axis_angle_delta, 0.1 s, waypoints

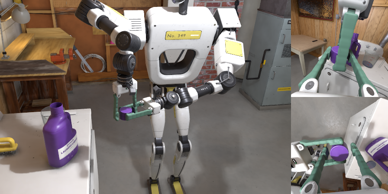R 560 -383 220, 0 0 -100, 39 -92 0, 80. L 563 -384 226, 38 -92 0, -92 -38 0, 53. Camera 1567 -473 837, -87 16 -46, 17 99 2

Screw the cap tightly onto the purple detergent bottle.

right position: 0.0 0.0 0.0; rotation: -0.12 -0.48 -0.87 0.8; gripper: 4.0
left position: 0.0 0.0 0.0; rotation: 0.55 0.66 0.52 0.3; gripper: 4.4
